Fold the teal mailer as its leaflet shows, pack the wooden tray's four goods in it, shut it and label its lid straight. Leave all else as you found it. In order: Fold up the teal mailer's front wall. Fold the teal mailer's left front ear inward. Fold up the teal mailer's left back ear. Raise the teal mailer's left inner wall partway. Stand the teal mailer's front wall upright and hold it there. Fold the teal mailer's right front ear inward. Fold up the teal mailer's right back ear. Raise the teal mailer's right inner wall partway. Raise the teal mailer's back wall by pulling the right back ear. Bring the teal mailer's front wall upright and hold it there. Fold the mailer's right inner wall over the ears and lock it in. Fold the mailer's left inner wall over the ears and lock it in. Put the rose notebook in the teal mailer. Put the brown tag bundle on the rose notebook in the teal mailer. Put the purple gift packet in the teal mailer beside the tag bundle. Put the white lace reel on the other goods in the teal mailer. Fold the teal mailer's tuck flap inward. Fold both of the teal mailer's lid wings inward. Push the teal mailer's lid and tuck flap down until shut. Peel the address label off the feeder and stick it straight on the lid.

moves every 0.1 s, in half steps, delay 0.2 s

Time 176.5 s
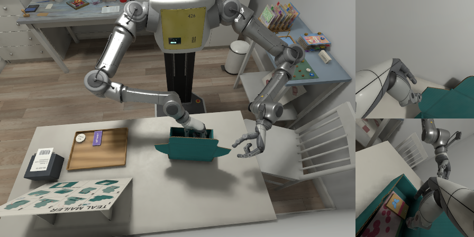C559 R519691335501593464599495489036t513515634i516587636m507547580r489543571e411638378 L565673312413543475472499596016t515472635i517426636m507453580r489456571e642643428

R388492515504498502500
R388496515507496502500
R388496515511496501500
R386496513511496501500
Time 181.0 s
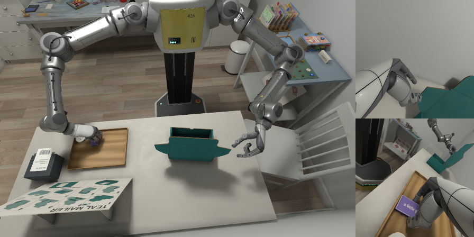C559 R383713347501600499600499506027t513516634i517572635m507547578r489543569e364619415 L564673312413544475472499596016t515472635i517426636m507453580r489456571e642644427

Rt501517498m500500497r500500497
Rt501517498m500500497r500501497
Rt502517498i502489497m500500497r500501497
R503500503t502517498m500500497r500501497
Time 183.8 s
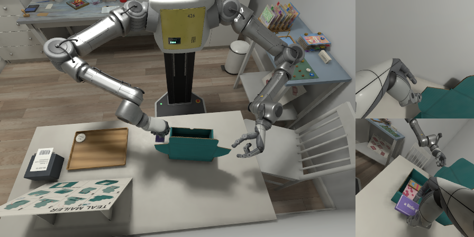C559 R481688340502600500600498491026t513518634i516574635m507548568r489546560e387608388 L564673312413544475472499596016t515472635i517426636m507453580r489456571e642644428

R595516484t501515498
R569516490t501515498
R530510496t501515497
Rt501515498
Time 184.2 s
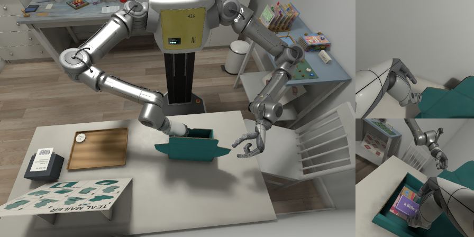C559 R503690336502600500599498490026t513518634i516574635m507548568r489546560e403612377 L564673312413544475472499596016t515472635i517426636m507453580r489456571e642644428

Rt501515498
Rt501515498i502485496
Rt501515498
R498500501t501515498
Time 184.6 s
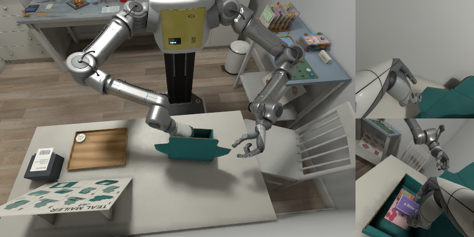C559 R507691335502600499599498489026t513518634i516574636m507548568r489546560e407614376 L564673312413544475472499596016t515472635i517426636m507453580r489456571e642644428

R498504501t501515497
R498514501t501515497
R498536501499502498500t501515498e510520497
R498558501t501515498
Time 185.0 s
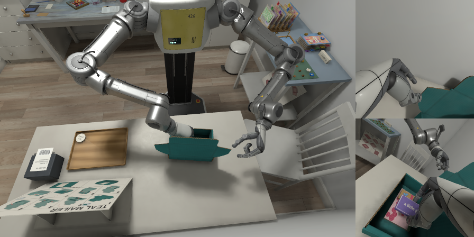C559 R507692335502600499599498489026t513518634i516574635m507548568r489546560e407614376 L564673312413544475472499596016t515472635i517426636m507453580r489456571e642644428

R500568503t501515498
R497566503t501515498
R498544504t501515498
R498522501t501515498
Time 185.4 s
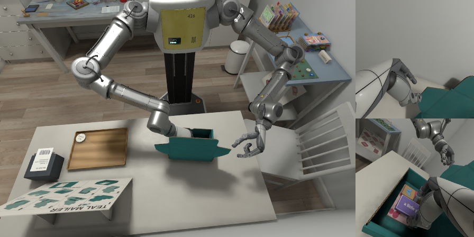C559 R507703335503600499599497489026t513518634i516573635m507548568r489546560e408621376 L564673312413544475472499596016t515472635i517426636m507453580r489456571e642644428

R500510503t501515498
R500504503t501512499i502489498
Rt500504500i500496500
Rt500499500i500501500
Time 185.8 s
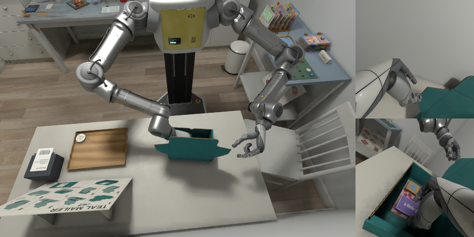C559 R507710335503600499599497489026t513518634i516573635m507548568r489546560e409625376 L564673312413544475472499596016t515472635i517426636m507453580r489456571e642644428

hold
Rt500499500
Ri500501500
Rt500497500i500503500
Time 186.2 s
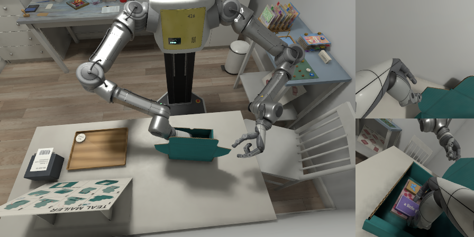C559 R507710335503600499599497489029t513516634i516575636m507548568r489546560e410626376 L564673312413544475472499596016t515472635i517426636m507453580r489456571e642644428

Rt499496500i500507500m500499504r500499503
Rt500498500i500508500m500499506r500498506
Rt500501500m500500506r500497507
Rt501503500i500502500m500500507r500499506
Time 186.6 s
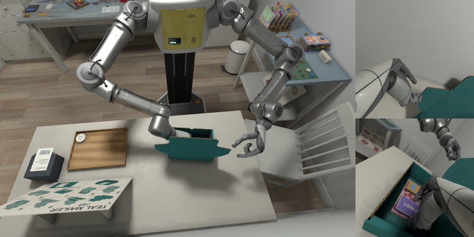C559 R507710335503600499599497489033t513514634i516579636m507548569r489546561e410626376 L564673312413544475472499596016t515472635i517426636m507453580r489456571e642644428

Rm500500506r500500505
Rt501503500
Rr500500502
hold
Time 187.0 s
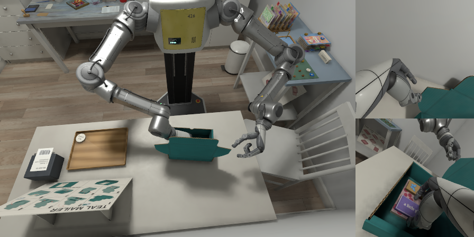C559 R507710335503600499599497489034t513515634i516584636m507547578r489544569e410626376 L564673312413544475472499596016t515472635i517426636m507453580r489456571e642644428

Rm500500501
hold
R498496504
R498482504
R497464503t500498500i500502500
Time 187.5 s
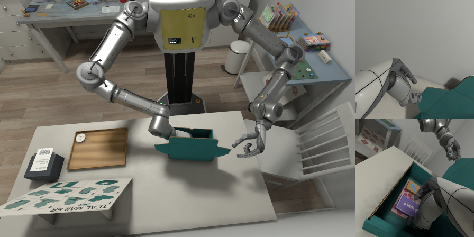C559 R507710335503600499599497489032t513517634i516584636m507547580r489544571e410626376 L564673312413544475472499596016t515472635i517426636m507453580r489456571e642644428

R494434502t500497500i500504500e496458495
R487412503
R459416510
R425440516501500502500
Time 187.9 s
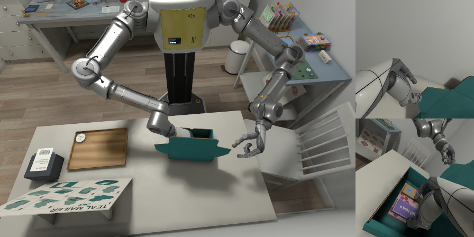C559 R506700335503600498599497489035t513515634i516587636m507547580r489544571e408620376 L564673312413543475472499596016t515472635i517426636m507453580r489456571e642643428

R403464518
R396482518
R395492517502504499500e431480549 Le498500494
R395494517501508502500
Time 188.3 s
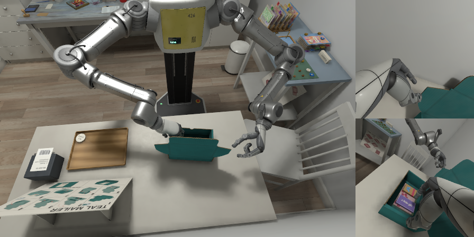C559 R490688338503600498599497488037t513514634i516588636m507547580r489544571e395611382 L564673312413543475472499596016t515472635i517426636m507453580r489456571e642643428

R395496517501514502500
R393500515500518500500
R392504514500520500500
R394506510503522500500e453484557
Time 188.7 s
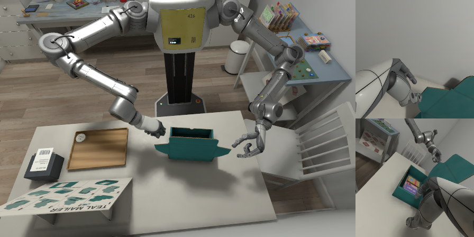C559 R468687341503600498598497481037t513514634i516588636m507547580r489544571e380606394 L564673312413543475472499596016t515472635i517426636m507453580r489456571e642643428

R395508509503522500500e461484553
R395510509501520502500e464488553
R397512507500520500500e466492554
R396514506500520500500e473490549
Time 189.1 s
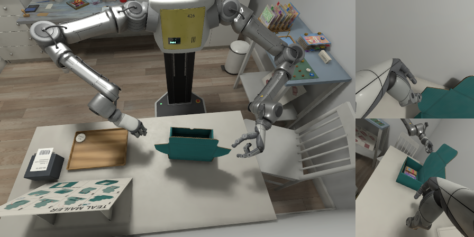C559 R445689343503600499594497465037t513514634i516588636m507547580r489544571e368603409 L564673312413544475472499596016t515472635i517426636m507453580r489456571e642643427

R394514504501522502500
R397512504501522502500
R397512504498520501500
R396512506498520501500
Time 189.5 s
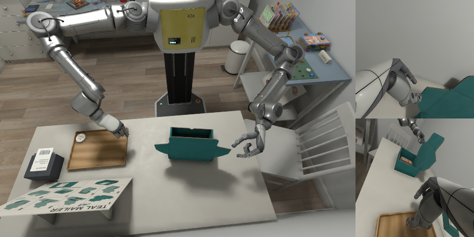C559 R422692344503600499587497451037t513514634i516588636m507547580r489544571e361600421 L564673312413544475472499596016t515472635i517426636m507453580r489456571e642643427

R396512506501520502500
R396512506501520502500
R397512504500522500500
R397512504500522500500e496496514
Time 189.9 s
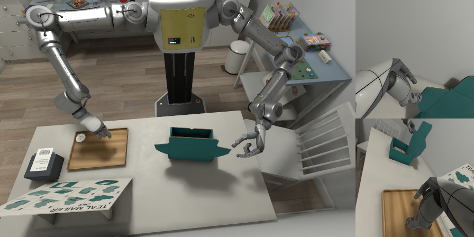C559 R400695345502600498579497439037t513514634i516588636m507547580r489544571e357599430 L564673312413544475472499596016t515472635i517426636m507453580r489456571e642643427

R397512507501520502500
R397512504500520503500
R396514506500516500500
R404512506500508500500
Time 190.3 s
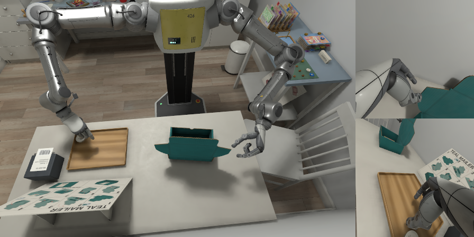C559 R377698346502600498568497427037t513514634i516588636m507547580r489544571e356598435 L564673312413544475472499596016t515472635i517426636m507453580r489456571e642643427

R441506504
R481500502
hold
hold
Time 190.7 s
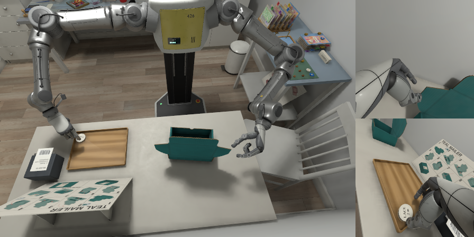C559 R361701347502600498564497423037t513514634i516588636m507547580r489544571e355601436 L564673312414544475472499596016t515472635i517426636m507453580r489456571e642643427

hold
R500498503500502500500
R500514503
R501542504
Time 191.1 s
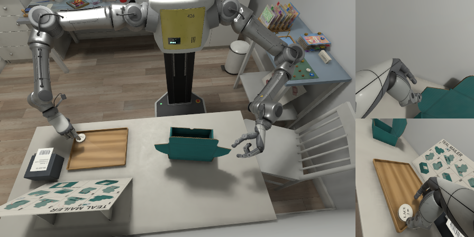C559 R361701347502600498564497423037t513514634i516588636m507547580r489544571e355601436 L564673312413544475472499596016t515472635i517426636m507453580r489456571e642643427

R503554503
R500544500
R501532502
R503522503
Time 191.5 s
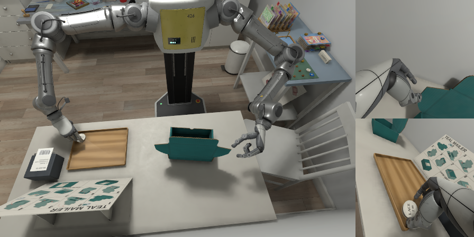C559 R361709347502600498564497423037t513514634i516588636m507547580r489544571e355606434 L564673312413544475472499596016t515472635i517426636m507453580r489456571e642643427

R501514504
Rt500502500i500498500
Rt501505500i500495500
R501508502t501508500i500492500
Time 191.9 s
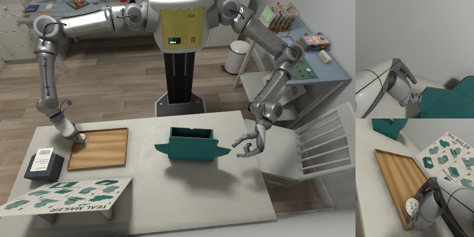C559 R361713347501600498563498423036t513515634i516588636m507547580r489544571e355609432 L564673313413544475472499596016t515472635i517426636m507453580r489456571e642643427

Rt502510500i500490500
Rt502510500i500494500
Rt500502500i500497499
Rt500507499i501492498m500500497r500500498
